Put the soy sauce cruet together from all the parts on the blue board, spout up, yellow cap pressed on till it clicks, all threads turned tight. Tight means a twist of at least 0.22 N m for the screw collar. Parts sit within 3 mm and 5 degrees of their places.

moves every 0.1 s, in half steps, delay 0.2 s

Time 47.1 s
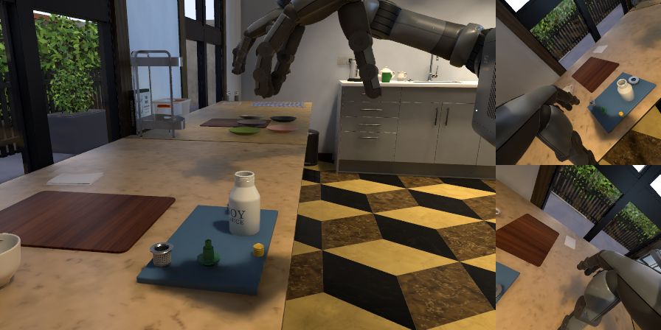C515 R508501474499600499406500534096t517487622i529606624m506607625r482607621e593469529 L521506362501600500594499466096t517513622i529394623m506393625r482393621e601519320

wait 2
Lr501511501
Lr504542495
Lr505563468
Lr504551450
Lr501523457
Lr500504479
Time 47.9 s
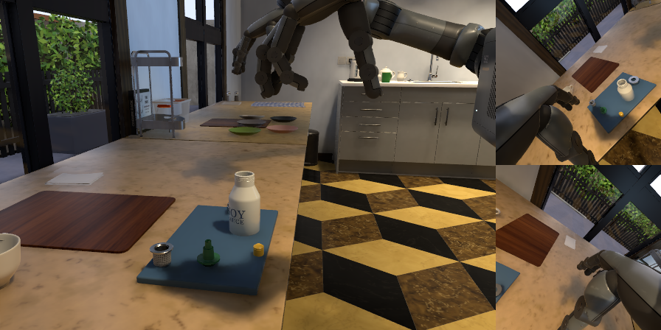C515 R508501474499600499406500534096t517487622i529606624m506607625r482607621e593469529 L521506362501600500594499466096t517513622i529394623m506393625r487450603e601519320

Lr500501493
Lr500499495
L498500502
L491504503502500500500r500499498
L477512506504500499500e489506504
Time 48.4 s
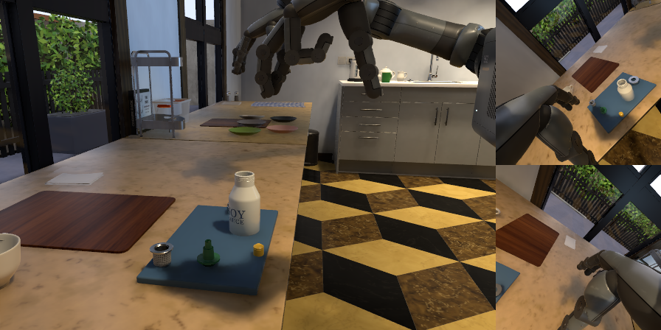C515 R508501474499600499406500534096t517487622i529606624m506607625r482607621e593469529 L521506362501600500594499466096t517513622i529394623m506393625r487460568e601519320

L462520510508500499500e480508509
L447530515510500500500e474510512
L436540522511500498500e467510515
L425548526511500498500e463510518
L418556531508498499500e460514522
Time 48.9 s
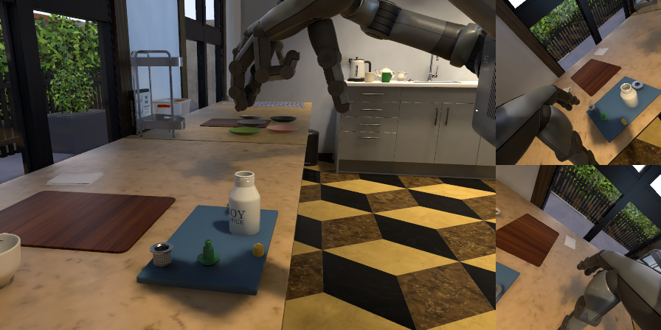C515 R508501474499600499406500534096t517487622i529606624m506607625r482607621e593469529 L512511365502600506594500466096t517513622i529394623m506393625r487460567e597520322

L415566535506498501500e458512523
L415572538e455508525
L416576539500500500500
L423576538498500502500
L429572535495500503500e461502526
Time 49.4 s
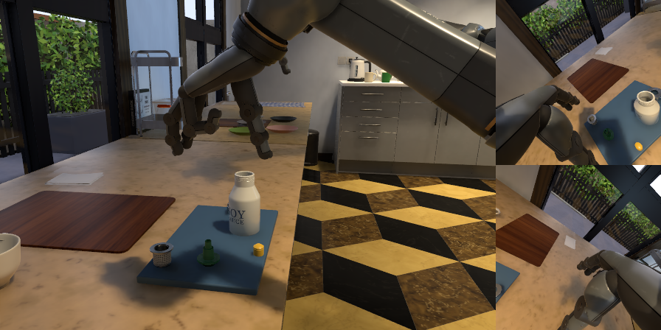C515 R508501474499600499406500534096t517487622i529606624m506607625r482607621e593469529 L489528374504599511594500466096t517513622i529394623m506393625r487460567e585522327

L438568530491500505500e464498524
L447560524489500504500e470496521
L456552519491500505500e475496518
L465540513491500505500e481498515
L476528508493500505500e486498510
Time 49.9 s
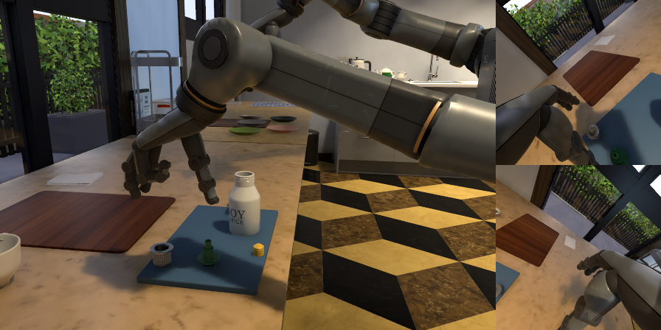C515 R508501474499600499406500534096t517487622i529606624m506607625r482607621e593469529 L472547381503600505594499466096t517513622i529394623m506393625r487460567e574522335

L485518506495502503500e493496505
hold
L498500500500500502500
hold
hold
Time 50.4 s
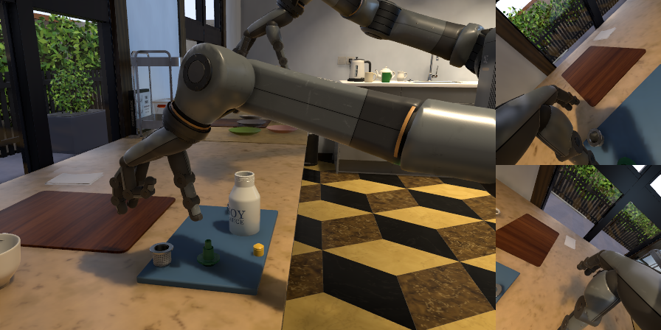C515 R508501474499600499406500534096t517487622i529606624m506607625r482607621e593469529 L467552383500600500594500465096t517513622i529394623m506393625r487460567e570521337

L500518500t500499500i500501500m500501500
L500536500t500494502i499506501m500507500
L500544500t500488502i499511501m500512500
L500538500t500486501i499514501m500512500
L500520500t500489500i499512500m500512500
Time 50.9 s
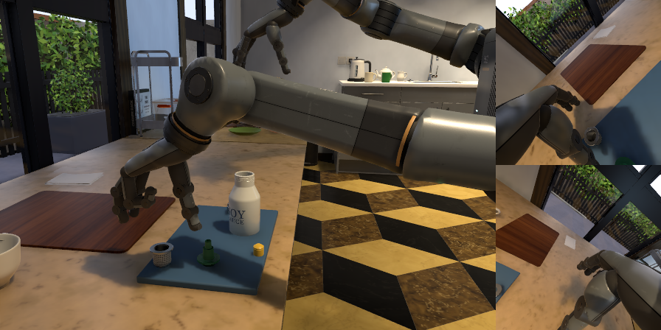C515 R508501474500600499406500534096t517487622i529606624m506607625r482607621e593469529 L467558383500600500594500465090t517507624i528401625m506400625r487460567e571523338

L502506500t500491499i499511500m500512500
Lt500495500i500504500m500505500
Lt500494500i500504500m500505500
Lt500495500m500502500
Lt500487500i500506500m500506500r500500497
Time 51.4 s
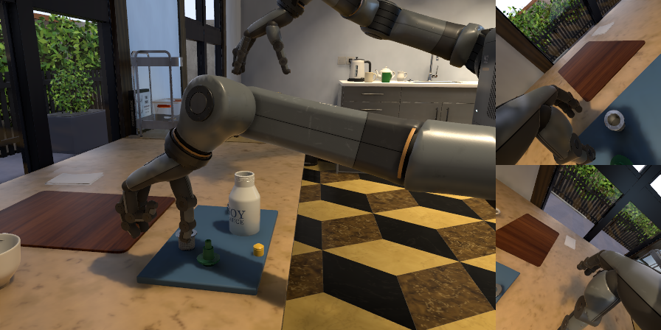C515 R508501474499600499406500534096t517487622i529606624m506607625r482607621e593469529 L467561383500600500594500466063t517493624i527415625m506414625r487460567e572524338

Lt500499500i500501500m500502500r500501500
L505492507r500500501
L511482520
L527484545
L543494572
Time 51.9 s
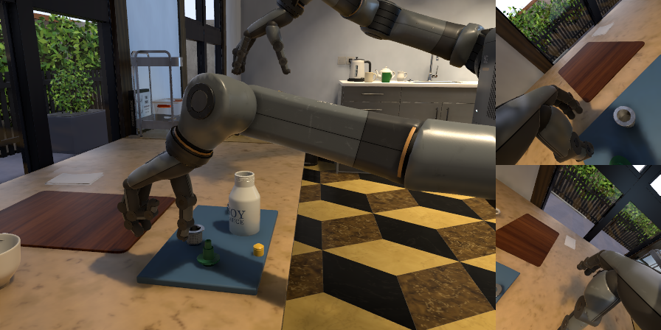C515 R508501474500600499406500534096t517487622i529606624m506607625r482607621e593469529 L468560384500600500594500466054t517488624i527418625m506418625r487460567e572524338

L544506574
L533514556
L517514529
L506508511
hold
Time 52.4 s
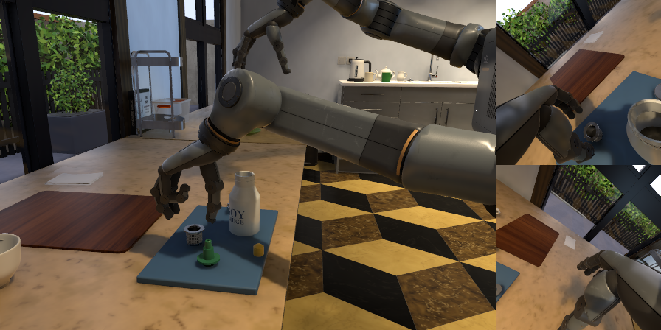C515 R508501474500600499406500534096t517487622i529606624m506607625r482607621e593469529 L477561399500600500594500466056t517490624i527417625m506417625r487460567e573527338

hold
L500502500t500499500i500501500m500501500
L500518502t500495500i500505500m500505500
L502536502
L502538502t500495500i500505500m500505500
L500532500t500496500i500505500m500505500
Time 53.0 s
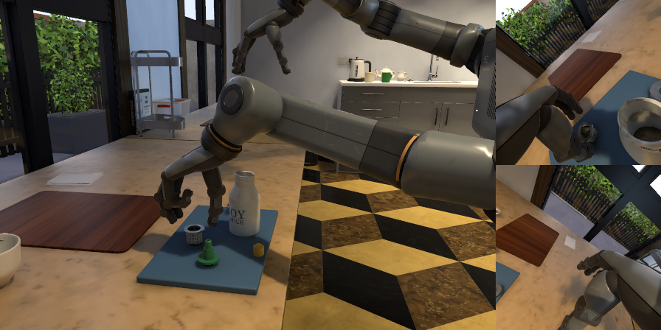C515 R508501474499600499406500534096t517487622i529606624m506607625r482607621e593469529 L477564400500600500594500465050t517487624i527420625m506420625r487460567e573528339

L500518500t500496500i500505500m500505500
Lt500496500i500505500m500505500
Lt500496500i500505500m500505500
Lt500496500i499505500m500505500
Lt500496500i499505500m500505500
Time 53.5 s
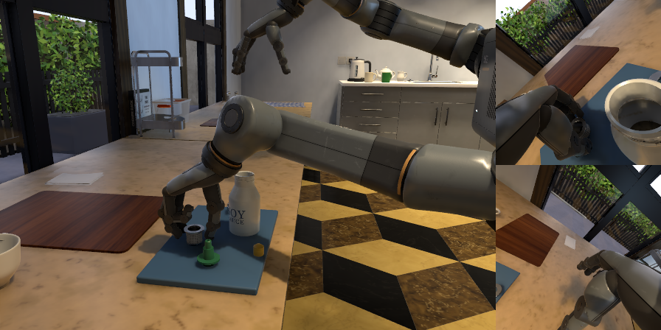C515 R508501474500600499406500534096t517487622i529606624m506607625r482607621e593469529 L477569400500600500594500466037t517481624i526428625m506428625r487460567e574531340

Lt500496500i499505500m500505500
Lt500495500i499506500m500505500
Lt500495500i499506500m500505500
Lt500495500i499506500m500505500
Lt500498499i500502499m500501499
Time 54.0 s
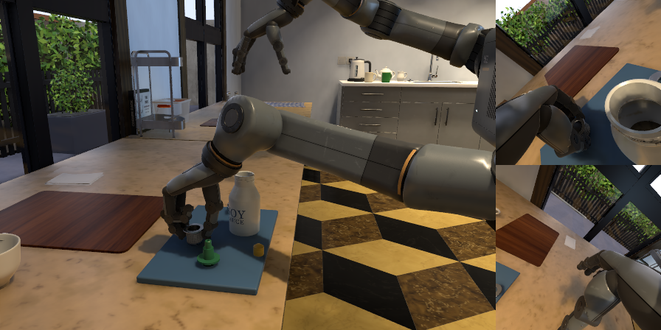C515 R508501474500600499406500534096t517487622i529606624m506607625r482607621e593469529 L477569400500600500594500466023t517475624i525436625m506435625r487460567e574531340

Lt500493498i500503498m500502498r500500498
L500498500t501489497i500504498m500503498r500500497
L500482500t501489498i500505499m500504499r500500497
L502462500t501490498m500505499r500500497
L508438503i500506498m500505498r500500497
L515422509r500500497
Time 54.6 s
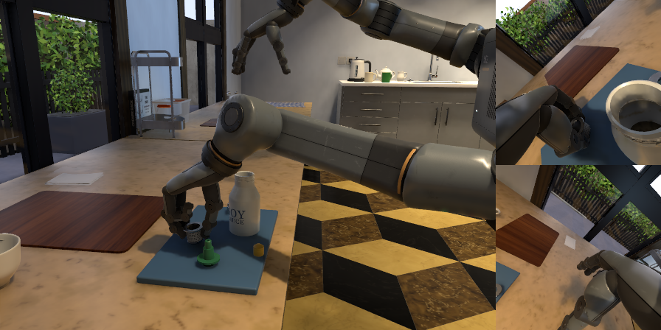C515 R508501474500600499406500534096t517487622i529606624m506607625r482607621e593469529 L477568400500600500594500466020t517473623i525437625m506437624r487460564e574530340

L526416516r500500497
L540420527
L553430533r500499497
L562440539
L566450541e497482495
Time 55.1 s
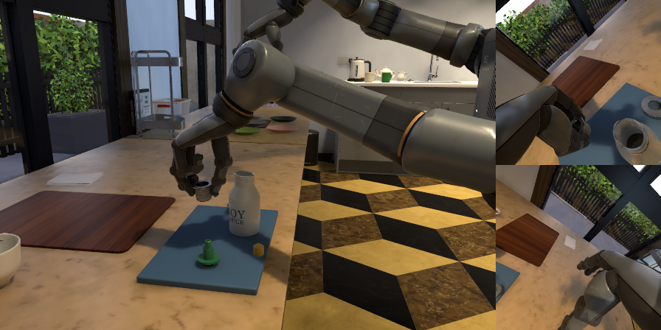C515 R508501474500600499406500534096t517487622i529606624m506607625r482607621e593469529 L483548404500600500594500465020t517473623i525437624m506437624r487460560e572524338

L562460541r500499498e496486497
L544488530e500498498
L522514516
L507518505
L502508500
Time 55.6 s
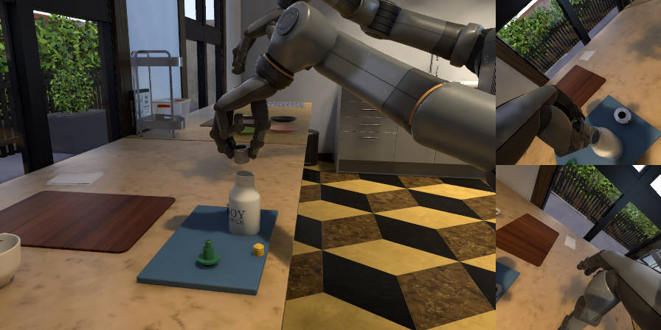C515 R508501474499600499406500534096t517487622i529606624m506607625r482607621e593469529 L499537414499600500594500466020t517473623i525437624m506437624r487458557e572521336

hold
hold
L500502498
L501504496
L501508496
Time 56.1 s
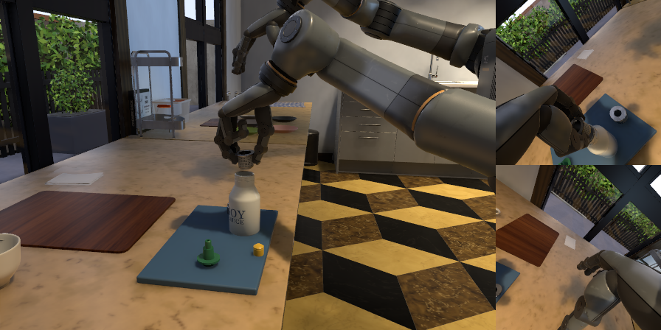C515 R508501474499600499406500534096t517487622i529606624m506607625r482607621e593469529 L500540414500600500594500465020t517473623i525437624m506437624r486458556e573522336

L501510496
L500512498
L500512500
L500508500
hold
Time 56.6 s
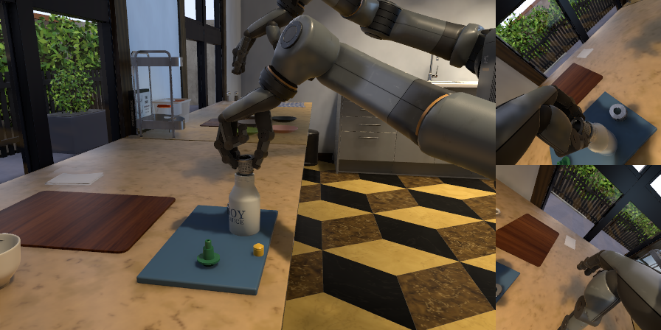C515 R508501474499600499406500534096t517487622i529606624m506607625r482607621e593469529 L500542413500600500594500465020t517473623i525437624m506437624r486458556e574523335

L500500500
hold
Lt501493498i500504499m500503499
Lt500498500i500501500m500501500
Lt500501500i500499500m500499500
Lt500501500i500499500m500499500
Lt500502500i500498500m500498500
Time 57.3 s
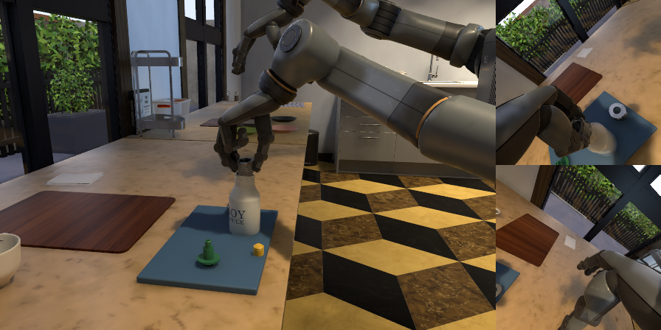C515 R508501474500600499406500534096t517487622i529606624m506607625r482607621e593469529 L499543413500600500594500465021t517474623i525437625m506436625r486458556e574523335

Lt500502500i500498500m500498500
Lt500505500i501493500m500493500r500501502
Lt500505500i501492500m500492500r500501505
Lr500502507
Lr500501506
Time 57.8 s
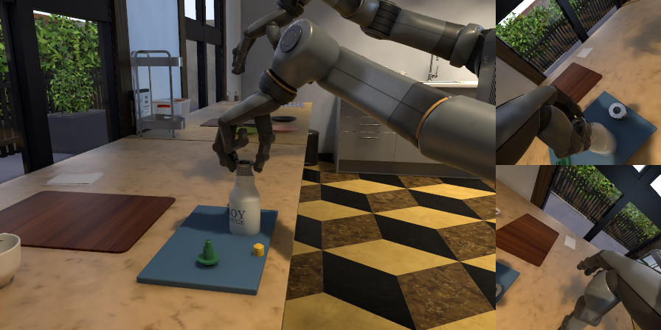C515 R508501474500600499406500534096t517487622i529606624m506607625r482607621e593469529 L499543413500600500594500465031t517478623i526431625m506431625r487458557e574523335

Lr500501505
Li500499500r500500503
L500498500r500500502
L497486493
L493478483
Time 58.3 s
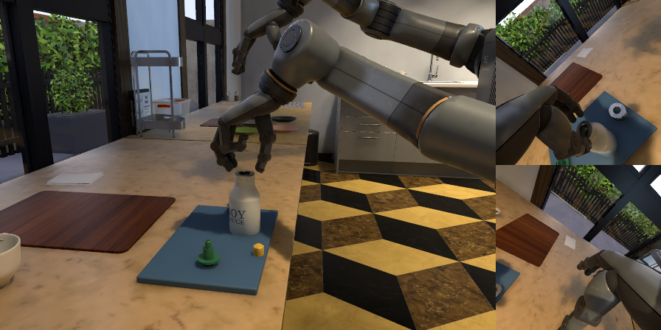C515 R508501474500600499406500534096t517487622i529606624m506607625r482607621e593469529 L499543413500600500594500465038t517481623i526426625m506426625r487460566e574523335

L483500459
L471534432
L465550419
L463554417
L463554417
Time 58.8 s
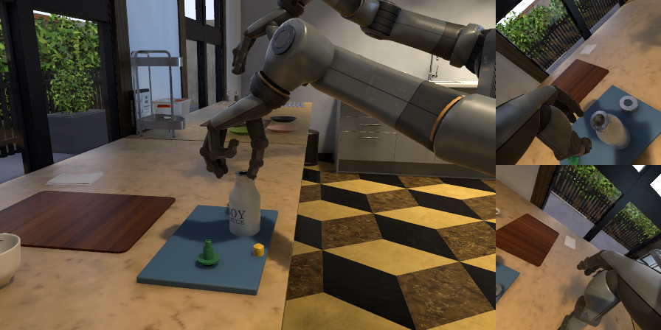C515 R508501474499600499406500534096t517487622i529606624m506607625r482607621e593469529 L495545403500600500594500465038t517481623i526426625m506426625r487460566e577522332

L466550423
L475546443
L485536467
L494522485
hold
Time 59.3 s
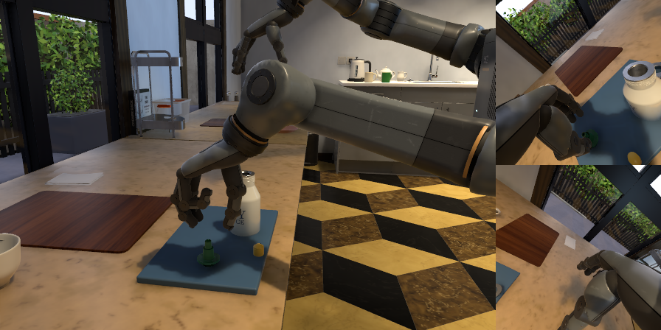C515 R508501474499600499406500534096t517487622i529606624m506607625r482607621e593469529 L486558384500600500594500465038t517481623i526426625m506426625r487460566e585524328

hold
hold
L500518500t500497500i500502500m500503500
L498534500t500495500i500505500m500505500
L498538498t500495500m500505500
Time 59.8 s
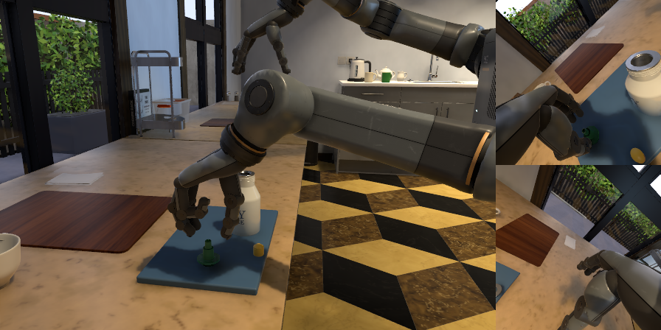C515 R508501474499600499406500534096t517487622i529606624m506607625r482607621e593469529 L486560383500600500594500465038t517481623i526426625m506426625r487460566e586525328

L500528498t500496500i500505500m500505500
L502516500t500496500i500505500m500505500
Lt500496500i500505500m500505500
Lt500496500i500505500m500505500
Lt500496500i500505500m500505500
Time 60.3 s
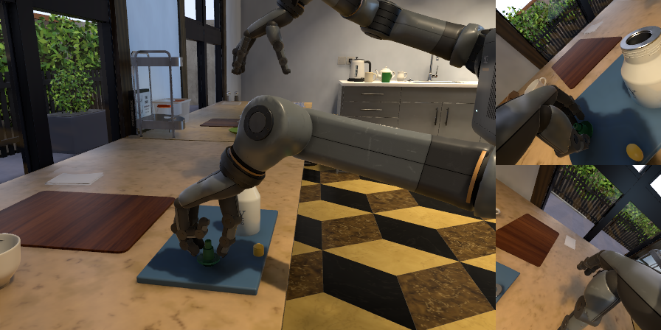C515 R508501474500600499406500534096t517487622i529606624m506607625r482607621e593469529 L486568383500600500594500465024t517474623i525434625m506435625r487460566e587528329

Lt500496500i500505500m500505500
Lt500496500i500505500m500505500
Lt500496500i500505500m500505500
Lt500501500i500505500m500501500
Lt500498499i500501499m500502499
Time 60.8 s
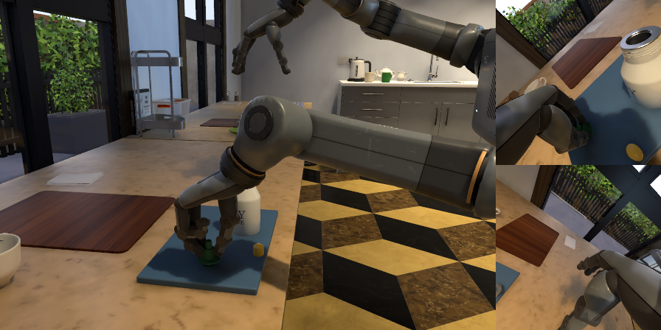C515 R508501474500600499406500534096t517487622i529606624m506607625r482607621e593469529 L486568383500600500594500465011t517469624i525441625m506442625r487460566e587528329

L500496500t500493498i500502499m500503498r500500499
L500480500t501489497i500503499m500504498r500500497
L501460504t501491498i500503499
L507436517r500500497
L515420531r500500497
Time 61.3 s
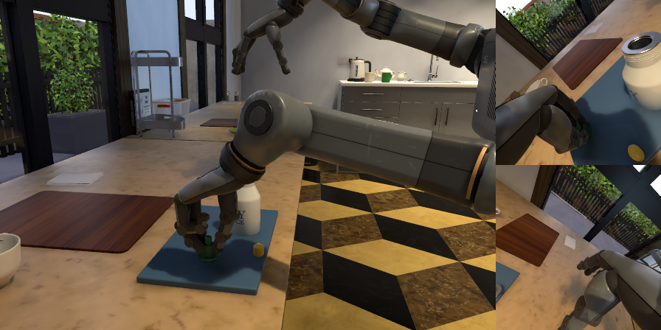C515 R508501474500600499406500534096t517487622i529606624m506607625r482607621e593469529 L486565383500600500594500466009t517468623i524442625m506443625r487460564e586527329

L524422551i500504499r500500497
L531432568m500504498r500500497
L532440576t501492498m500505498r500500497e470480511
L534442577t501491497i500505498
L536444577t501490497r500499498
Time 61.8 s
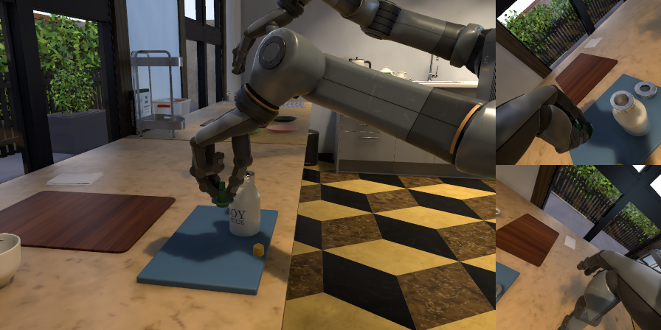C515 R508501474500600499406500534096t517487622i529606624m506607625r482607621e593469529 L491546395500600500594500466009t517468623i524442625m506443625r487460560e582522329

L534452575
L524482553r500499499
L513510531r500499499
L506516511
hold
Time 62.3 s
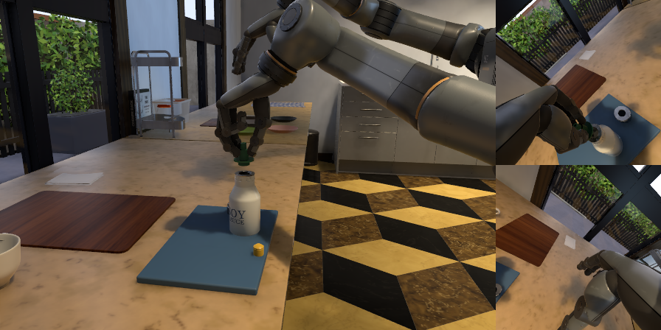C515 R508501474500600499406500534096t517487622i529606624m506607625r482607621e593469529 L499536413500600499594500466008t517467623i524443624m506443625r487459557e573519335

hold
hold
L498504502
L496508501
L496514499
L498518500
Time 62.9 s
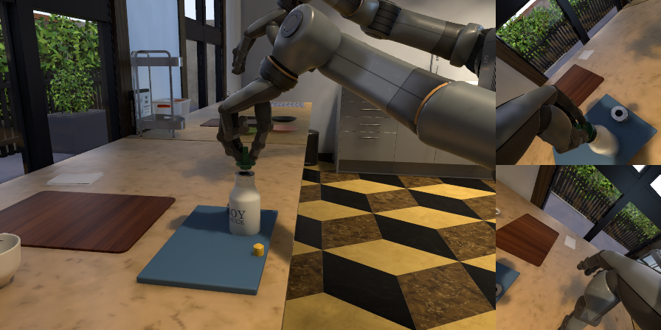C515 R508501474499600499406500534096t517487622i529606624m506607625r482607621e593469529 L500538413500600500594500466008t517467623i524443624m506443625r487458557e573520335

L500518500
L500512500
L500506500
hold
hold
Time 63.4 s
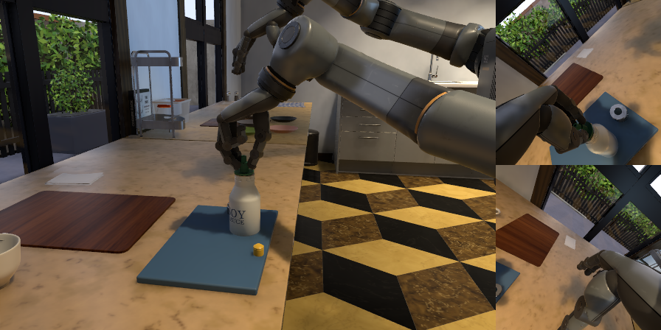C515 R508501474500600499406500534096t517487622i529606624m506607625r482607621e593469529 L499542413500600500594500465008t517467623i524443624m506443625r487458557e574522335

Lt500495499i500502499m500503499
Lt500501500i500501500m500501500
Li500499500m500499500
Lt500501500i500498500m500498500
Lt500502500i500497500m500497500
Lt500503500i500497500m500497500
Lt500508500i501491500m500489500r500501504
Lt500513500i501486500m500485500r500501505
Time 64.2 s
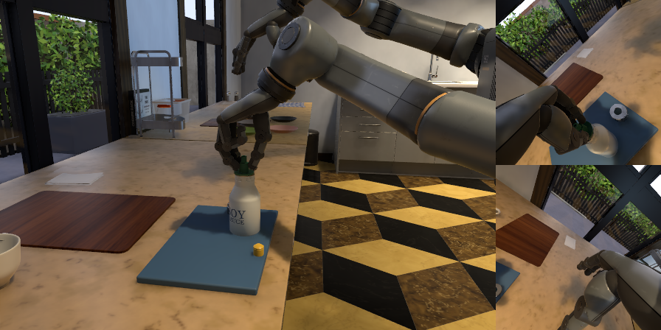C515 R508501474500600499406500534096t517487622i529606624m506607625r482607621e593469529 L499542413500600500594500465013t517470623i525440624m506441625r487458557e574522335

Lt500516500i502482500m500482500r500501505
Lt500518500i502482500m500482500r500501506
Lt500513500i501486500m500486500
Lt500507500
Lr500500502
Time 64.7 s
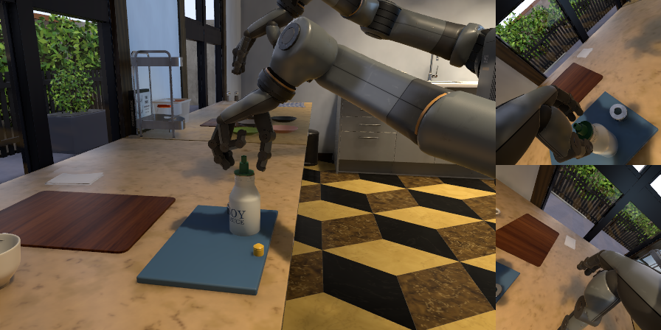C515 R508501474500600499406500534096t517487622i529606624m506607625r482607621e593469529 L499542413500600500594500465051t517488624i527420625m506420625r487460563e574522335

hold
L502488500
L502468500
L498468512500492500500
L494494534500478500500
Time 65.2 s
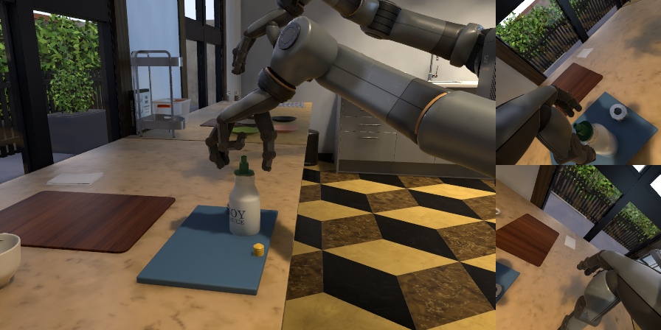C515 R508501474500600499406500534096t517487622i529606624m506607625r482607621e593469529 L499541413500600500594500465066t517495624i527412625m506412625r487460567e574522335

L491526551500466500500
L490546559500462500500
L492556561500462500500
L492560560500464500500
L493562554500464502500
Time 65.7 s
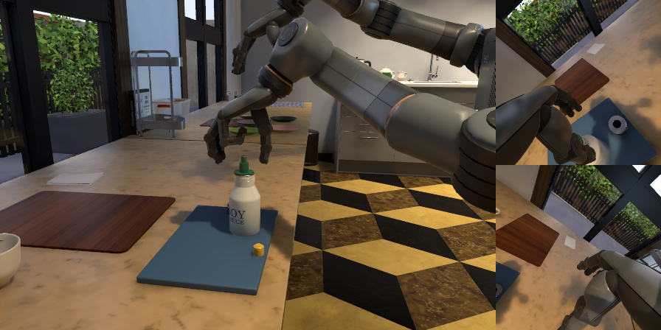C515 R508501474499600499406500534096t517487622i529606624m506607625r482607621e593469529 L497543423500600500599500487066t517495624i527412625m506412625r487460567e565524344

L495568544500462502500
L497568530500468500500
L500558514500480500500
L500538502
L500516498502498500500
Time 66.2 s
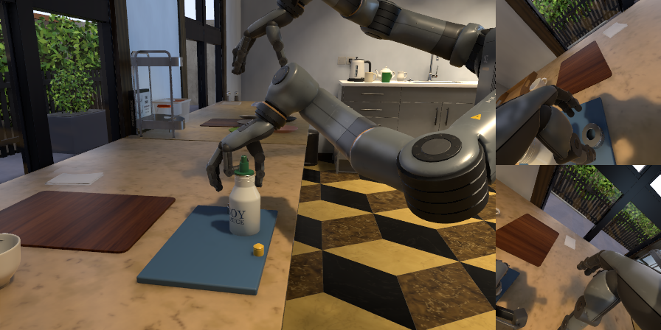C515 R508501474500600499406500534096t517487622i529606624m506607625r482607621e593469529 L496560435500600499598500520066t517495624i527412625m506412625r487460567e560534361

hold
hold
hold
L500512498t500495500i499506500m500505500
L499524494
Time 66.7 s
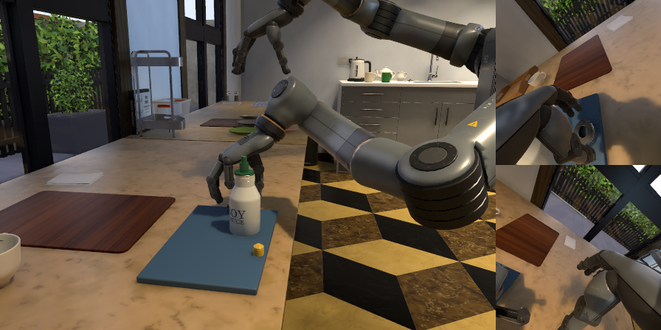C515 R508501474500600499406500534096t517487622i529606624m506607625r482607621e593469529 L496565436500600500597500524066t517495624i527412625m506412625r487460567e561536362

L501526496t500495500m500505500
L500520498t500496500i500505500m500505500
Lt500496500i500505500m500505500
L500504500t500496500i500505500m500505500
L500500500t500496500i500505500m500506500
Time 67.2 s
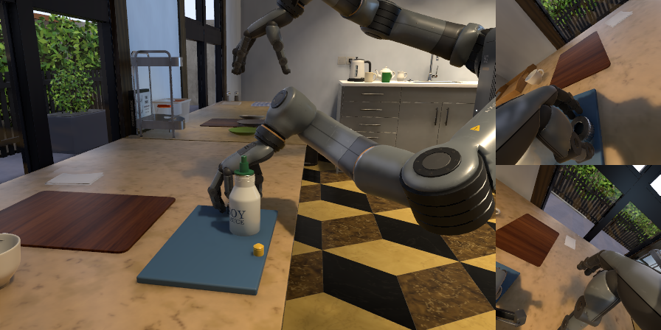C515 R508501474500600499406500534096t517487622i529606624m506607625r482607621e593469529 L496570435500600500597500524053t517489624i527420625m506419625r487460567e562537361

Lt500496500i500505500m500506500
Lt500496500i500505500m500506500
Lt500501500i500505500m500501500
Lt500499500i500501500m500501499
Lt500492499i500502499m500504498r500500499
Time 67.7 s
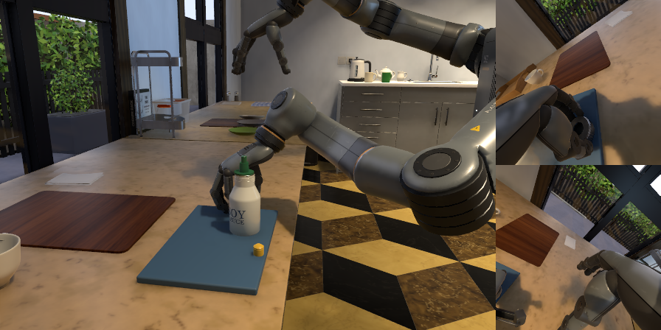C515 R508501474500600499406500534096t517487622i529606624m506607625r482607621e593469529 L496570435500600500597500524042t517485624i526427625m506426625r487460567e562537361

Lt501484498i500504499m500507498r500500497
Lt501481497i499507499m500508498
Lr500500497
L500496500t501483497i499509499m500510498r500500497
L500478500i499509498r500500497e492488499
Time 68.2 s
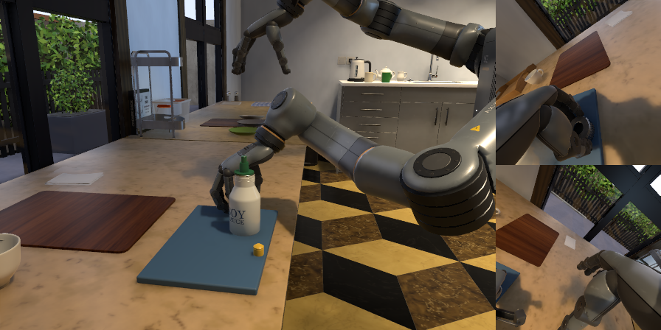C515 R508501474500600499406500534096t517487622i529606624m506607625r482607621e593469529 L496570435500600500597500524039t517483624i526427625m506426625r487460564e562537361

L500456500500498500500r500500497e486482500
L500438500500492500500e482482511
L502428500500484500500t501482497m500510497r500500497e478482523
L502430500500474500500
R500502498 L500436500500466500500
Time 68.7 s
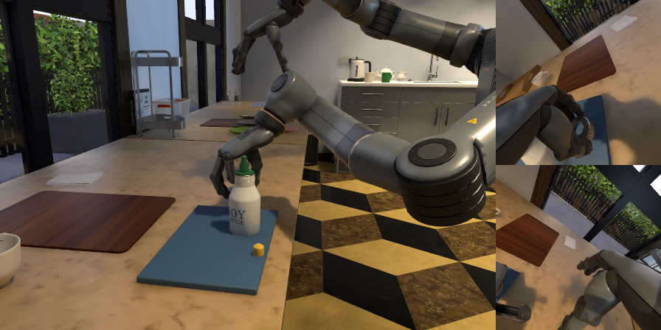C515 R508501474500600499406500534096t517487622i529606624m506607625r482607621e593469529 L495560435500600500596500528039t517483624i526428625m506427625r487460560e560535362

R502510490491500503500 L500442498498462500500r500499499e468464531
R503522480483500505500 L500442498500462500500e453402500
R503534472474500510500 L502442490500464500500e453358478
R504544464469500513500 L504444478500464498500r500499499e470358475
R505548460465500513500 L506452466500462498500e485376483
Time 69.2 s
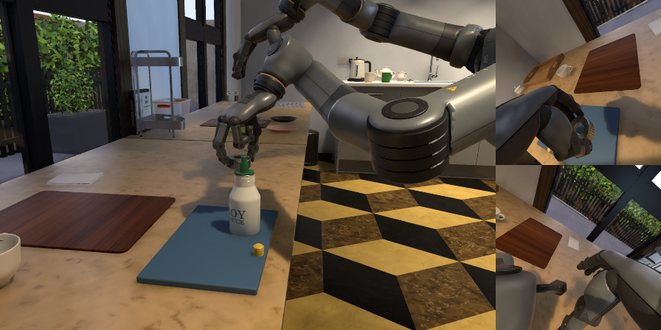C515 R508505471497600491406500534096t517487622i529606623m506607625r482607621e593471531 L495544434499600500582501557039t517483624i526428624m506427625r487459558e551523368

R503548458465500513500 L507460459500462498500e497398481
R503550458465500513500 L506470452500462498500e508416479
R503550456465500513500 L507480448500464500500e511434480
R503550458464500512500 L507484444500464500500e513448480
R503548458464500512500 L509488447500464498500e515450480
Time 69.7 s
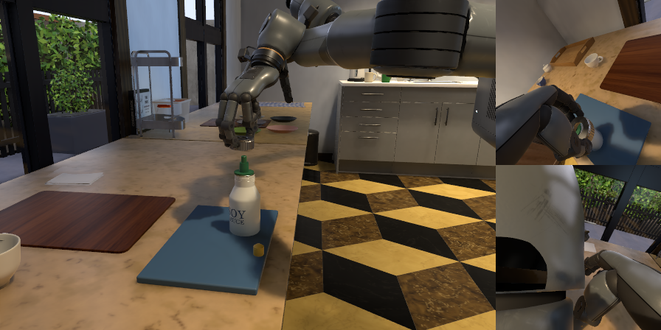C515 R509518459485591461406499534096t517487622i529606623m506607625r482607621e595484538 L497533424500600500557500582039t517483624i526428624m506427625r487458557e548492362

R505554458465500513500 L507500461500472498500e510470489
R501554460465502512500 L504508478498482500500e505490493
R498556461465502512500 L502510488498490500500e500498500
R498556461465500512500
R498556461465500512500
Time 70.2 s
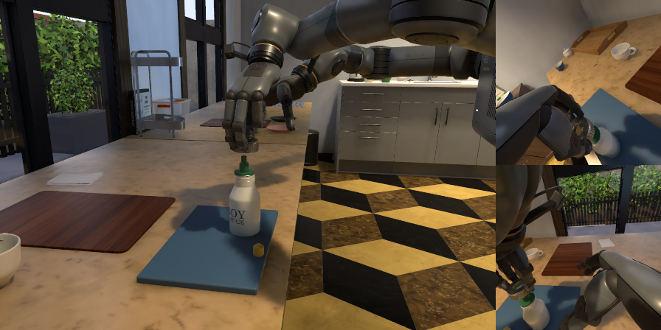C515 R508531446475571434406500535096t517487622i529606623m506607625r482607621e597499541 L499532413500600500534500594039t517483624i526428624m506427625r487458557e551482358

R496558463465500512500
R492558464465500513500
R491556466467500513500
R491552470478502509500
R492542474
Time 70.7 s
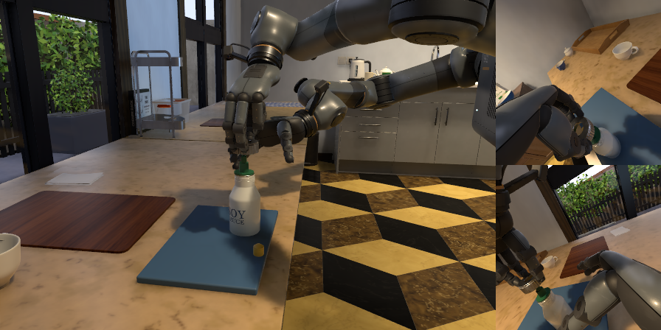C515 R506545436469544416406500534096t517487622i529606623m506607625r482607621e600520537 L499533413500600500534500594039t517483624i526428624m506427625r487458557e551482358

R494524485 L500498500
hold
hold
hold
Lt502482496r500499500
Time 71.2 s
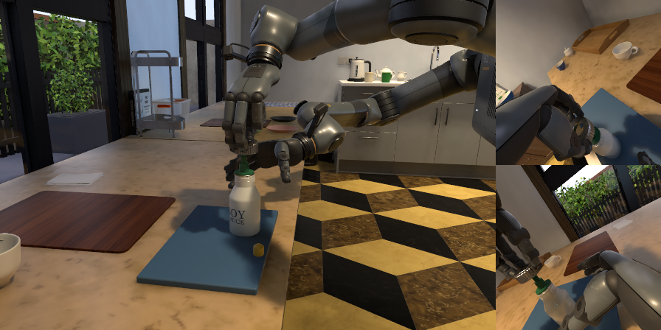C515 R505552431467537413406500535096t517487622i529606623m506607625r482607621e601531531 L499532413500600500534500594039t517483624i526428624m506427625r487458557e551482358

R499500496t500502501i500498501m500497500r500497500 L500502500
R491508480t500508502i499492501m500492500r501492500 L498512500e502494498
R482516463t500511501i499489501m500488500r501488500 L498524498e502488502
R475526443t500508501i499494500m500495500r500495500 L497530495e502486502
R472532435t500505500i500496500m500495500r500495500 L499530496e502488502
